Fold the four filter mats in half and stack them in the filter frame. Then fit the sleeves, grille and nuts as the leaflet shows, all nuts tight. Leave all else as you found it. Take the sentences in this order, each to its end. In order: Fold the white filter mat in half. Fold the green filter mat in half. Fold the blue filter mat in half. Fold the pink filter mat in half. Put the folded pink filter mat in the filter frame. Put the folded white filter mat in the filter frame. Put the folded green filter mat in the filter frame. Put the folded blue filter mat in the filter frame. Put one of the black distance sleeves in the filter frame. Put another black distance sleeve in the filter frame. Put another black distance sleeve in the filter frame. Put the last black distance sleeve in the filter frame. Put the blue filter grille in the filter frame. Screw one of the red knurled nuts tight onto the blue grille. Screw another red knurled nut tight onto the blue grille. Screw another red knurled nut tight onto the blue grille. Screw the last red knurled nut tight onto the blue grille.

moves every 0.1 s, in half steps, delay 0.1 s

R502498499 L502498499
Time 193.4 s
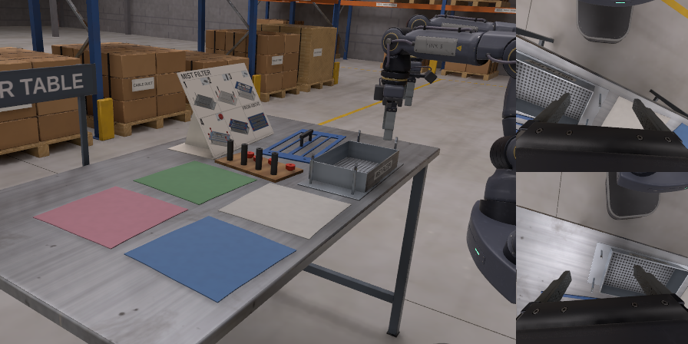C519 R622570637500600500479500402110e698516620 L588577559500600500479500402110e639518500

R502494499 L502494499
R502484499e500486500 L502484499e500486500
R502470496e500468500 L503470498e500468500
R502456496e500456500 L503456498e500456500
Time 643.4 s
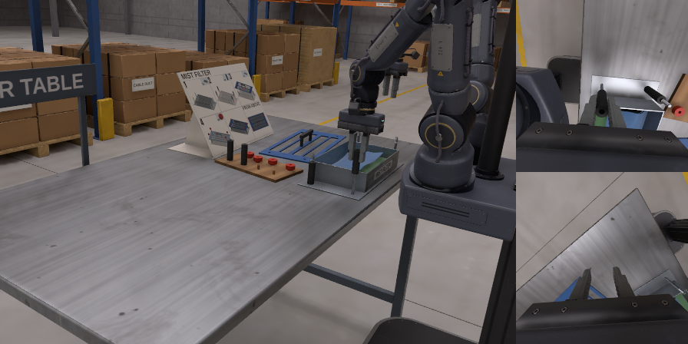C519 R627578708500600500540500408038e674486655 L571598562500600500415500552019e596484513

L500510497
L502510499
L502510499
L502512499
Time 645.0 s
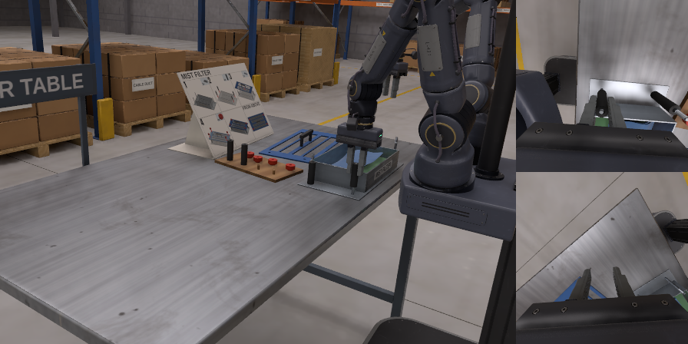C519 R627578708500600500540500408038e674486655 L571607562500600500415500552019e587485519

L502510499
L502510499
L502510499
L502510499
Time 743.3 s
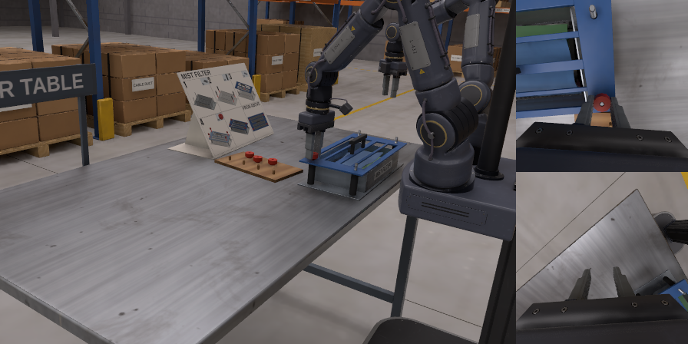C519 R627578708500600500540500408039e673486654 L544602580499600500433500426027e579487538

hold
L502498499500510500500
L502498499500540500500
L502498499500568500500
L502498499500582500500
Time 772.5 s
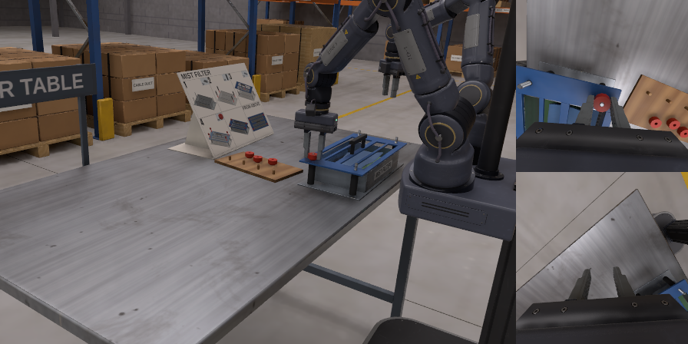C519 R627578708500600500540500408039e673486654 L544603580500600501411500546027e573490530

L502498499501582502500
L502498499501582502500
L502498499501584502500
L502498499501582502500
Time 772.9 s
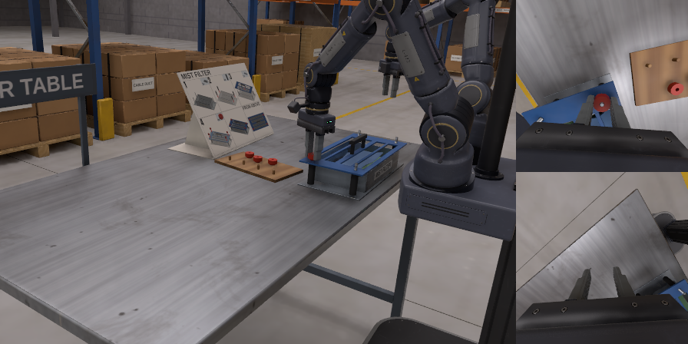C519 R627578708500600500540500408039e673486654 L544603580501600501453500588027e571492528

L502498499501582502500
L502498499501584502500
L502498499501584502500
L502498499501582502500
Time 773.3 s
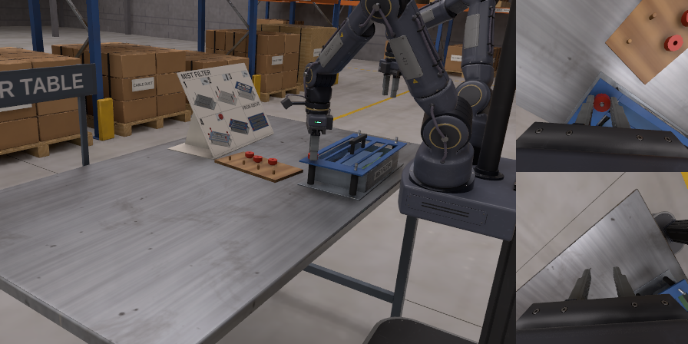C519 R627578708500600500540500408039e673486654 L544603580500600500511500599027e569493525

L502498499501582502500
L502498499501572502500
L502498499501544502500
hold
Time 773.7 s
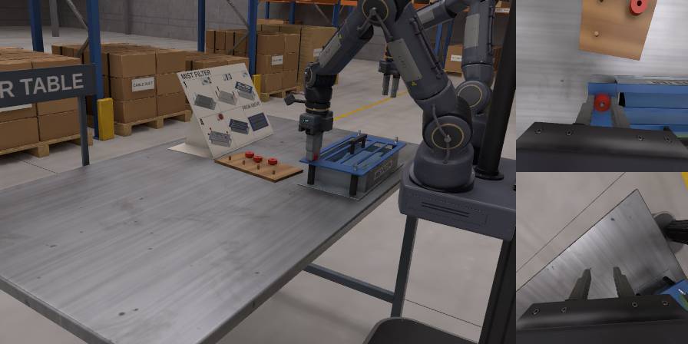C519 R627578708500600500540500408039e673486654 L544603580500600500562500578027e567495523

hold
L502498499500500500515
hold
hold
hold
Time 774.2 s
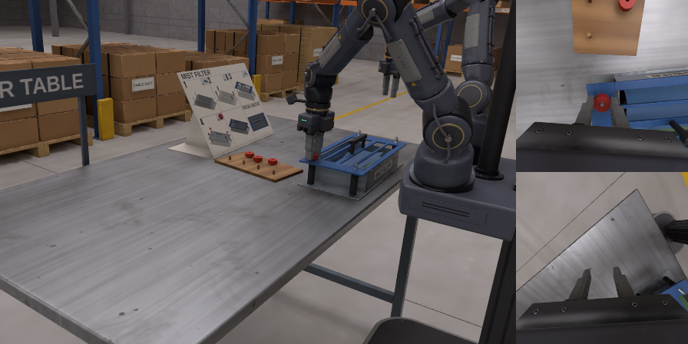C519 R627578708500600500540500408039e673486654 L544603580500600501568500573027e567495522

hold
hold
hold
L502500499500486500500
L502500499500440500500
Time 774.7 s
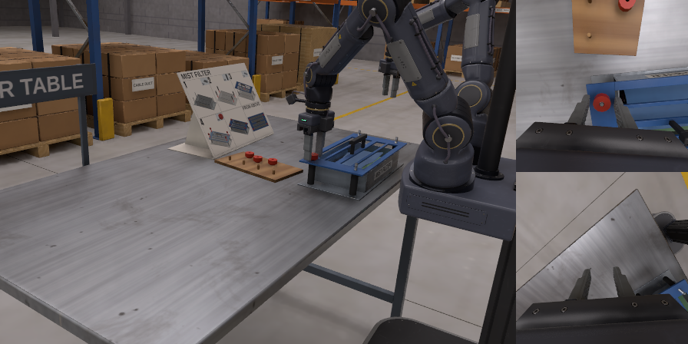C519 R627578708500600500540500408039e673486654 L544603580500600501568500574042e567495522

L500500497500398500500
L500498497500378500500
L502498499500378497500
L502498499500374497500
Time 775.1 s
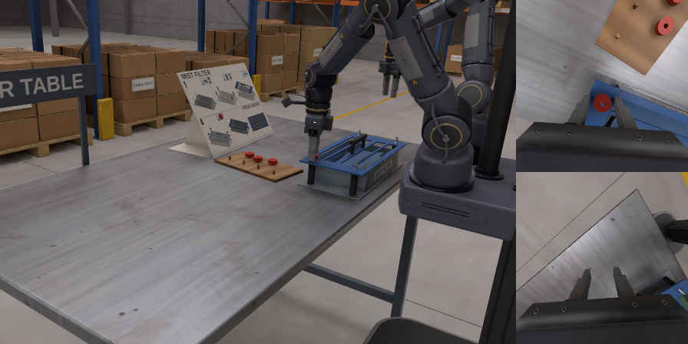C519 R627578708500600500540500408039e673486654 L544603580500600500515500599042e569493525

L502498499500376500500
L502498499500376500500
L502500499499374498500
L500500497499376498500
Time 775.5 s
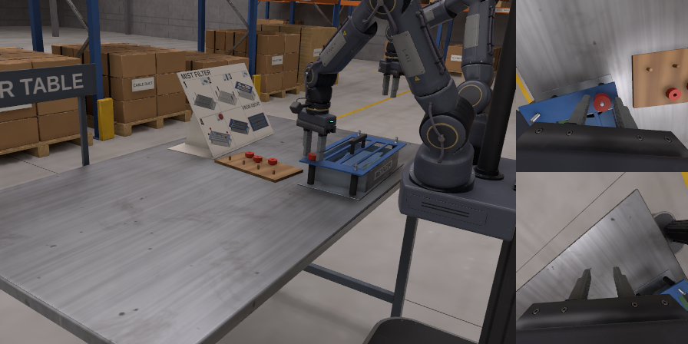C519 R627578708500600500540500408039e673486654 L544603580500600501431499572042e572491529

L502500499499376498500
L502498499500376500500
L502498499500374500500
L502498499502376499500
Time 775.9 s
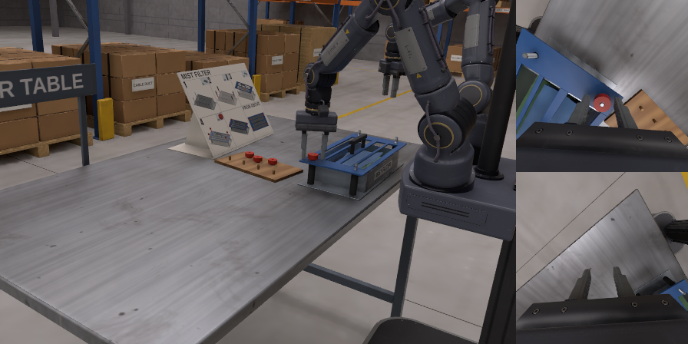C519 R627578708500600500540500408039e673486654 L544603580500600501400501491042e575489533

L502500499502392499500
L500500497500434500500
hold
L502498499
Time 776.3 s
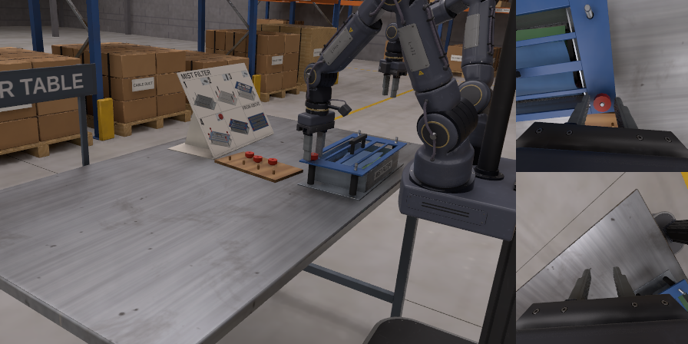C519 R627578708500600500540500408039e673486654 L544603580500600502431501427042e577488536

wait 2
L502500499500500500495
hold
L500500497500500500495
L500498497
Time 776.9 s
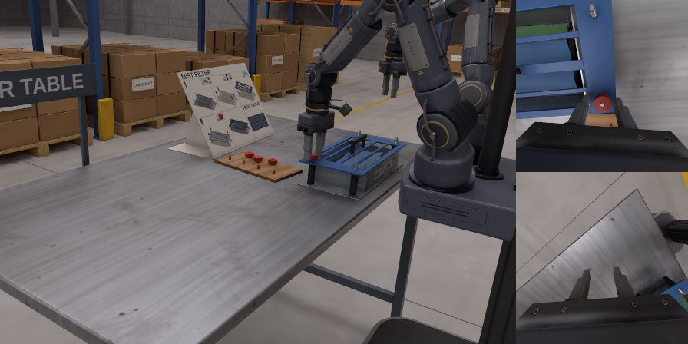C519 R627578708500600500540500408039e673486654 L544603580500600501432501426042e577488536

L502498499500500500495
L502498499
hold
L500500497500500500495
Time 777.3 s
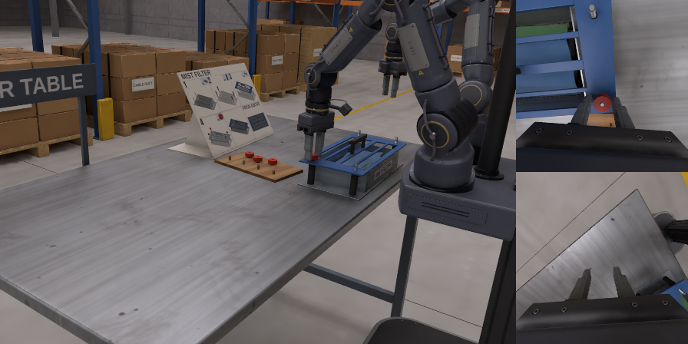C519 R627578708500600500540500408039e673486654 L544603580500600501432501426034e577488536

L502500499502500499495
L502498499502500499495
L502498499500500500495
hold
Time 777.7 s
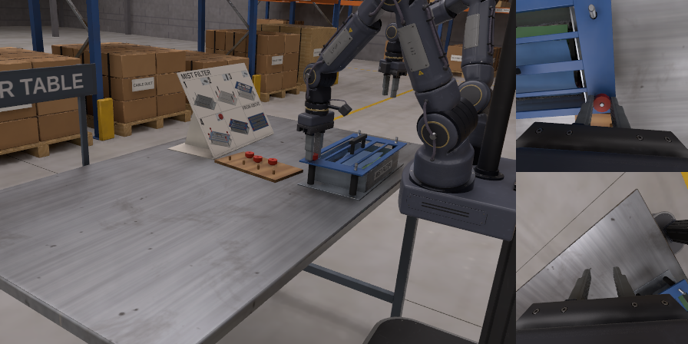C519 R627578708500600500540500408039e673486654 L544603580501600501432501426028e577488536

L502498499500500500495
L502498499500500500504
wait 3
L502498499500510500500
L502498499500540500500
L502498499501568502500
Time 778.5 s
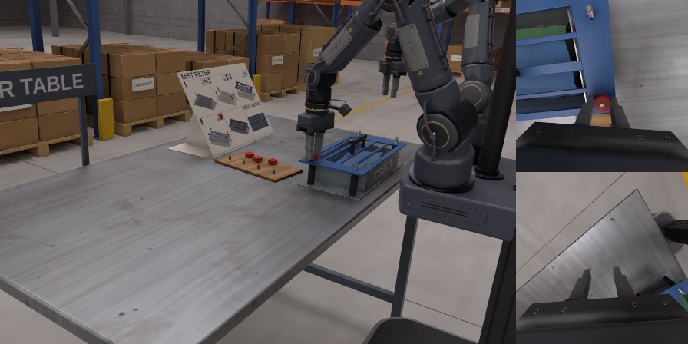C519 R627578708500600500540500408039e673486654 L544603580501600501428501430027e577488536

L502498499501580502500
L502498499501582502500
L502498499501584502500
L502498499501584502500
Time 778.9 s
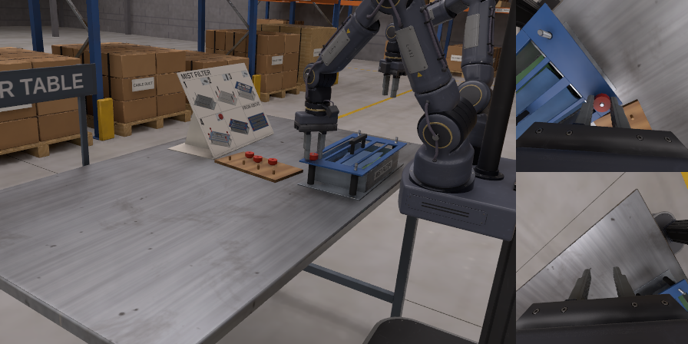C519 R627578708500600500540500408039e673486654 L544603580501600501402501480027e575489533

L502498499501582502500
L502498499501584502500
L502498499501584502500
L502498499500584503500
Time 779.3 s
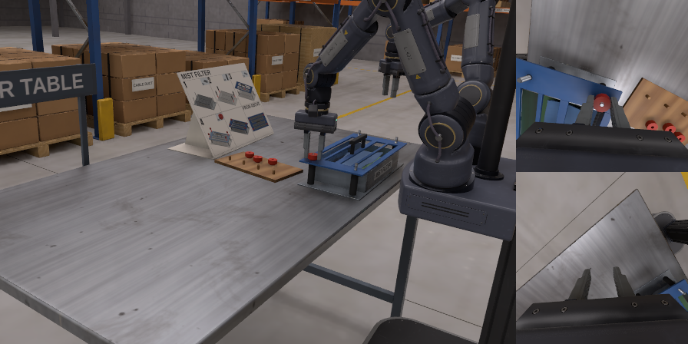C519 R627578708500600500540500408039e673486654 L544603580501600501408501539027e573490530

L502498499500584503500
L502498499501582502500
L502498499501582502500
L502498499501582502500
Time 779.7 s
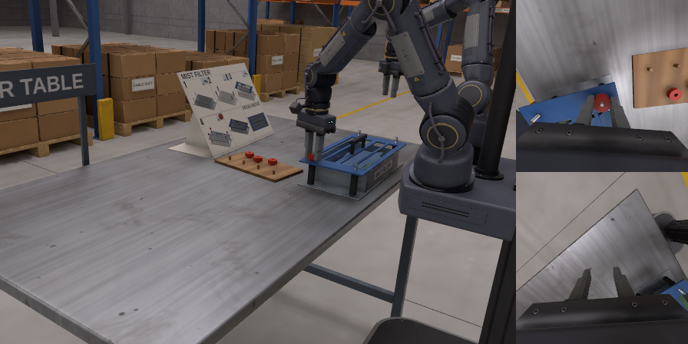C519 R627578708500600500540500408039e673486654 L544603580501600500446500584027e571492528

L502498499501582502500
L502498499501584502500
L502498499501584502500
L502498499501584502500
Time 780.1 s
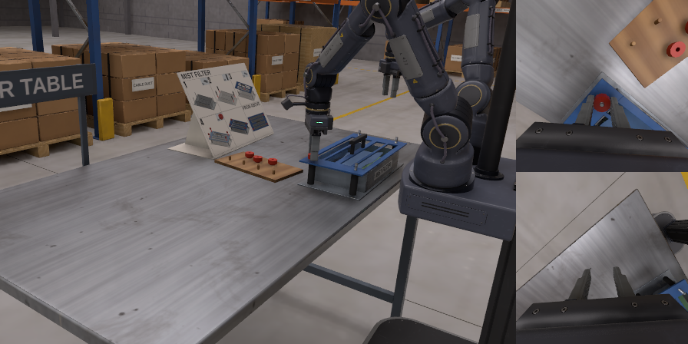C519 R627578708500600500540500408039e673486654 L544603580500600500504500600027e569493526

L502498499501582502500
L502498499501582502500
L502498499501574502500
L502498499500542500500
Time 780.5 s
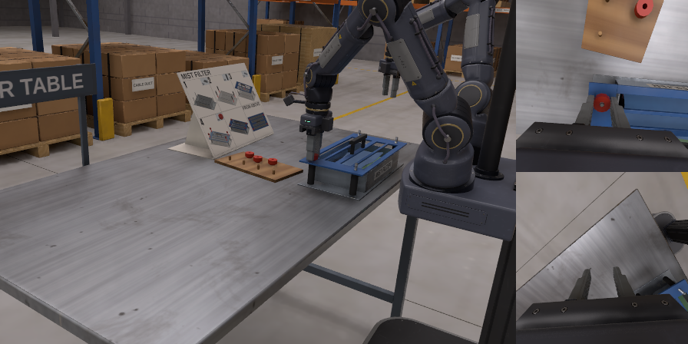C519 R627578708500600500540500408039e673486654 L544603580500600500559500581027e567495523

L502498499500514500500
hold
hold
L502498499500500500515
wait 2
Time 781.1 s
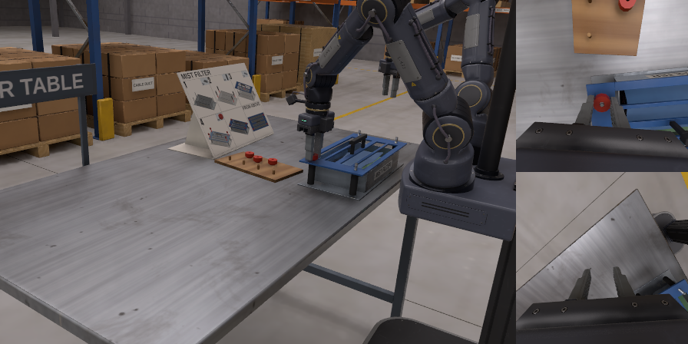C519 R627578708500600500540500408039e673486654 L544603580500600501568500574027e567496522

hold
hold
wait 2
L502500499500486500500
L502500499500440500500
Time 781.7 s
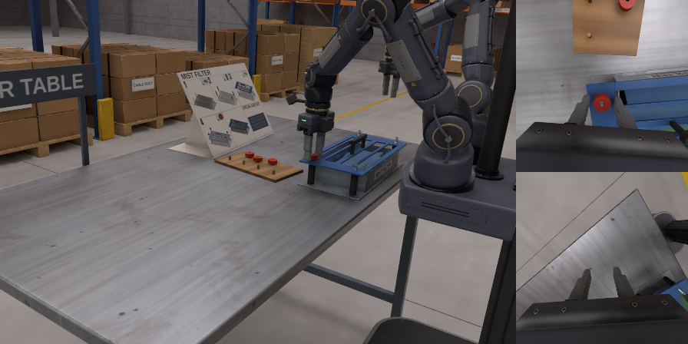C519 R627578708500600500540500408039e673486654 L544603580500600500568500574042e567495522

L502500499500398500500
L500498497500380500500
L502498496500374497500
L502498499502374499500
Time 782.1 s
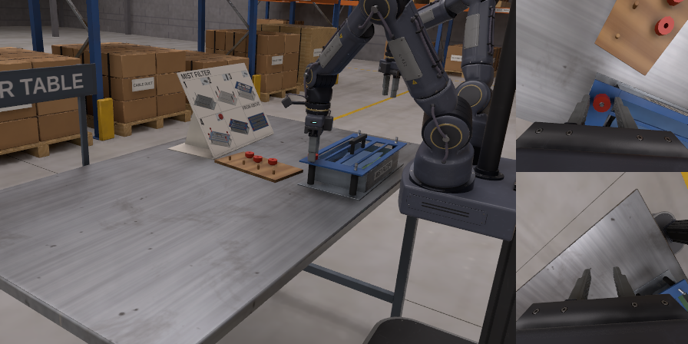C519 R627578708500600500540500408039e673486654 L544603580500600500514500599042e568494525

L502498499500374500500
L502498499499378498500
L502500499499376498500
L502500499499374498500
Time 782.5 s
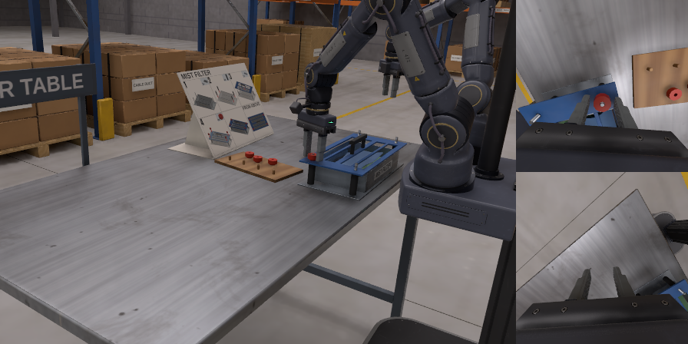C519 R627578708500600500540500408039e673486654 L544603580500600501432500573042e571491528

L502500499500376500500
L500498497502374499500
L500498497502376499500
L502498499499376498500
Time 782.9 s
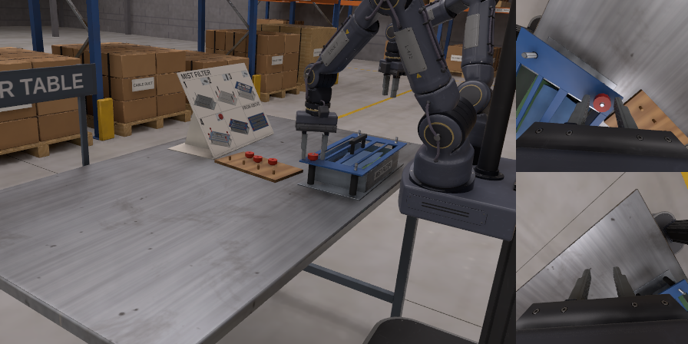C519 R627578708500600500540500408039e673486654 L544603580500600501400501491042e574489532

L502500499499392498500
L500500500500436500500
hold
hold
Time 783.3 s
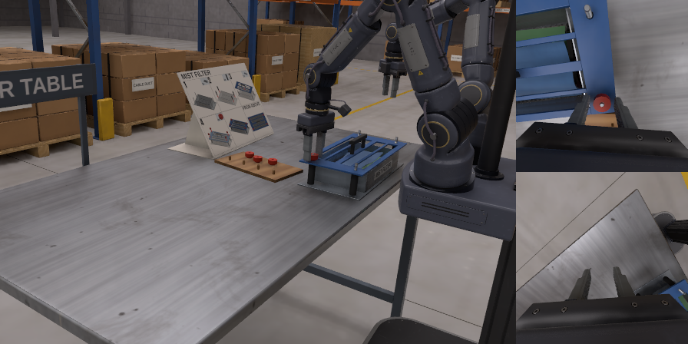C519 R627578708500600500540500408039e673486654 L544603580500600501431501427042e577488536

hold
hold
L503498498500500500495
hold
L502498499500500500495
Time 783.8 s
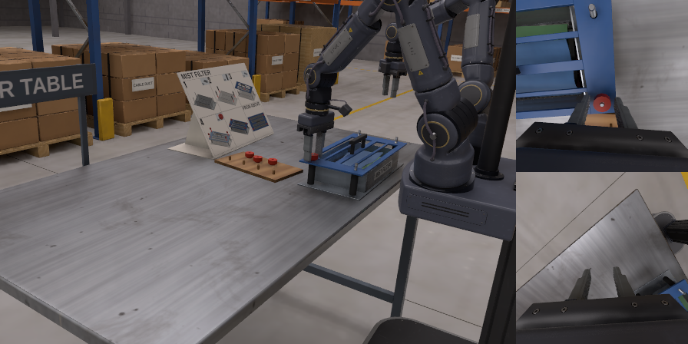C519 R627578708500600500540500408039e673486654 L544603580500600501433501426040e577488536

L500500497500502500495
hold
L502500499500500500495
hold
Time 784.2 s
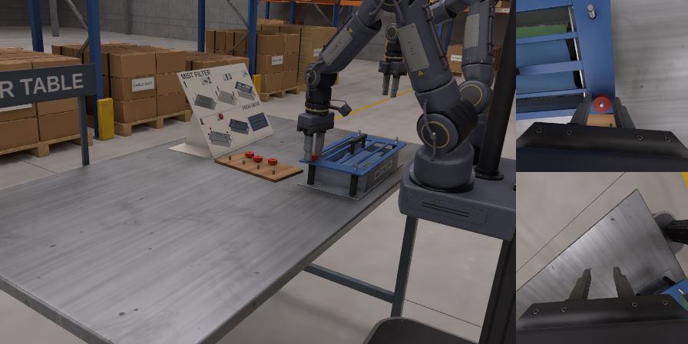C519 R627578708500600500540500408039e673486654 L544603580500600501432501427037e577488536

hold
L500498497500500500495
hold
L502498499502500499495
L502498499502500499495
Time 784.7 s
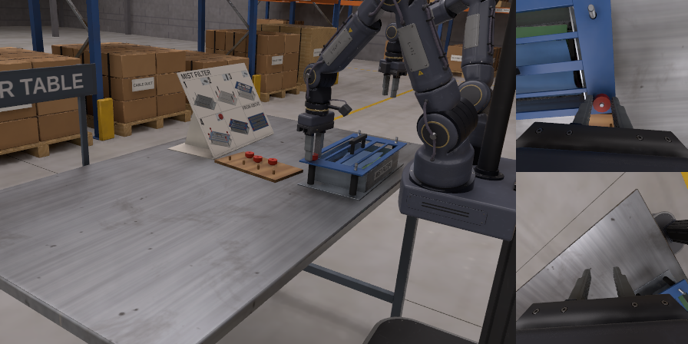C519 R627578708500600500540500408039e673486654 L544603580500600501432501427030e577488536

L502498499500500500495
hold
L502498499501500502495
L502500499501500502504
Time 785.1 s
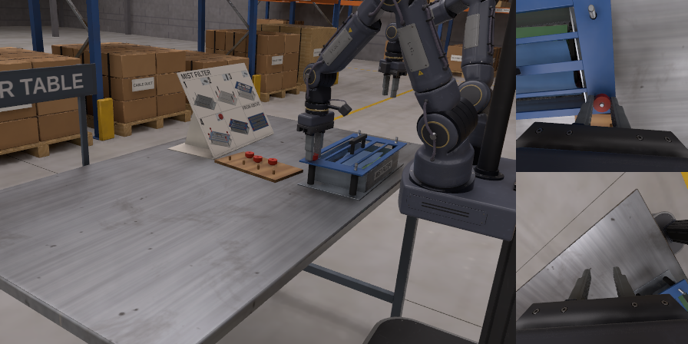C519 R627578708500600500540500408039e673486654 L544603580501600501432501427028e577488536

hold
hold
hold
hold
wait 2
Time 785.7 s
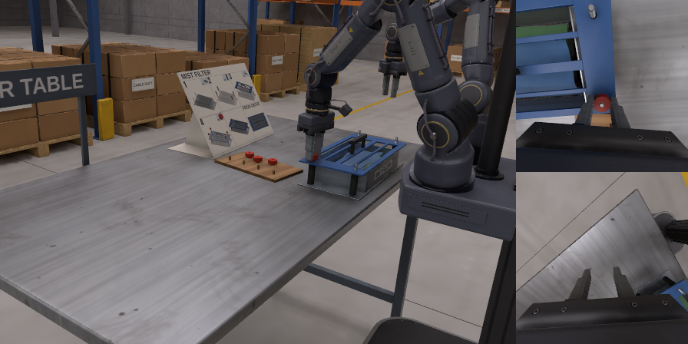C519 R627578708500600500540500408039e673486654 L544603580500600502432501427027e577488536

hold
L502498499500510500500
L502500499500540500500
L502498499500568500500
L502498499500580500500
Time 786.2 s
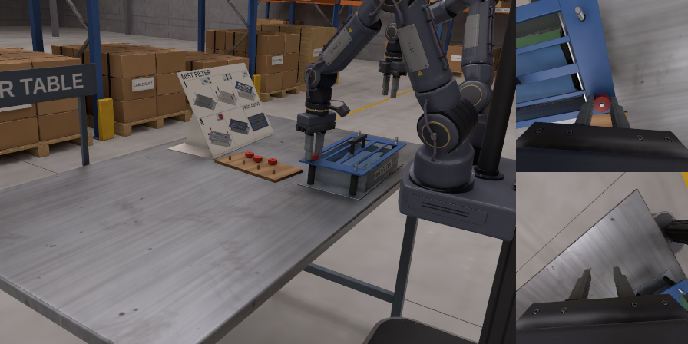C519 R627578708500600500540500408039e673486654 L544603580500600501420501440027e577488535

L502498499500582500500
L502498499500584500500
L502498499501582502500
L502498499501582502500
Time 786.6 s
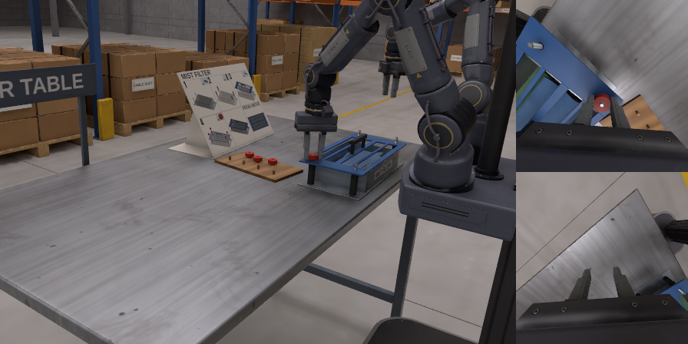C519 R627578708500600500540500408039e673486654 L544603580501600501400501496027e574490532

L500498500501582502500
L500498500501582502500
L500498500501582502500
L500498500501584502500
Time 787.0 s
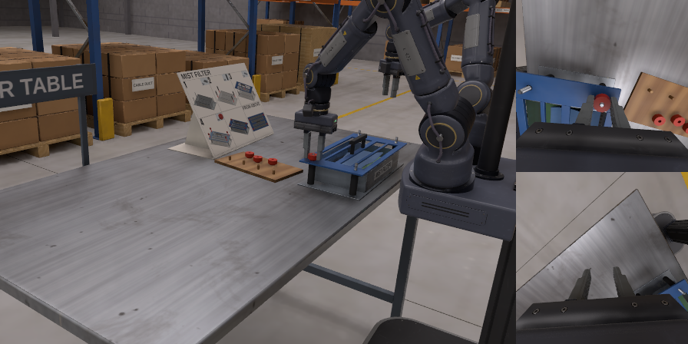C519 R627578708500600500540500408039e673486654 L544603580501600501415501553027e572491530

L500498500501582502500
L502498499501582502500
L502498499501582502500
L502500499501584502500
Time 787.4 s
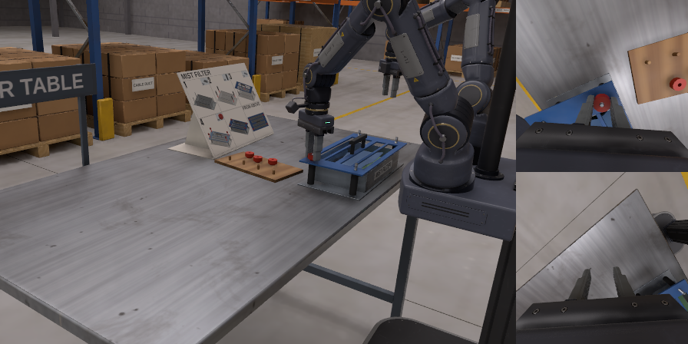C519 R627578708500600500540500408039e673486654 L544603580501600500460500592027e570492527

L502500499501582502500
L500500500501582502500
L502498499501582502500
L502498499501582502500
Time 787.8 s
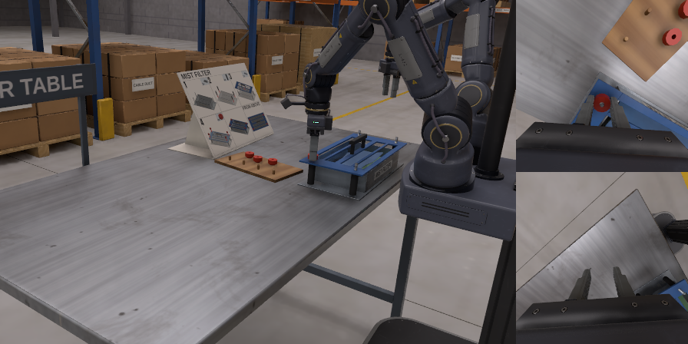C519 R627578708500600500540500408039e673486654 L544603580501600500518500598027e568494525

L502498499501584502500
L502498499501574502500
L502498499501544502500
hold
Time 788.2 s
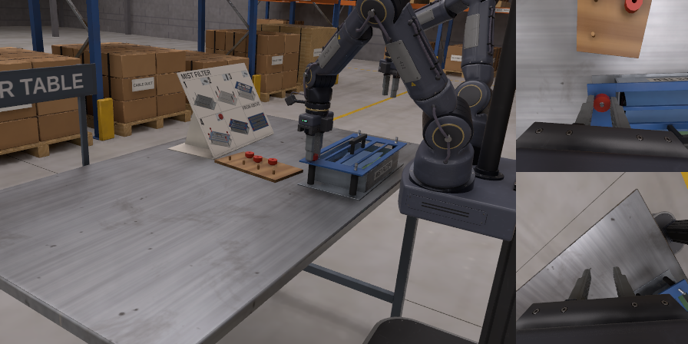C519 R627578708500600500540500408039e673486654 L544603580500600500566500575027e566496523

hold
L502498499500500500515
hold
hold
hold
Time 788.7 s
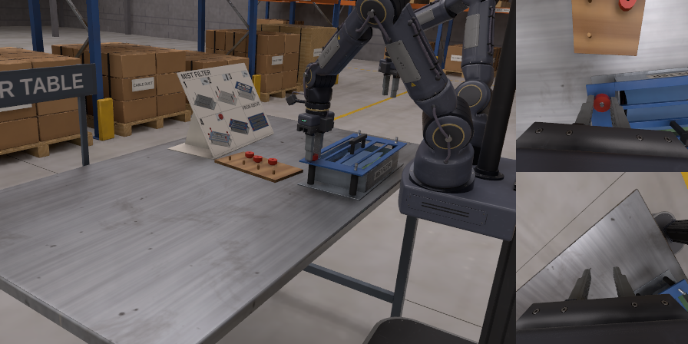C519 R627578708500600500540500408039e673486654 L544603580500600500568500573028e566496522

hold
hold
L502500499500486500500
L502500499500440500500
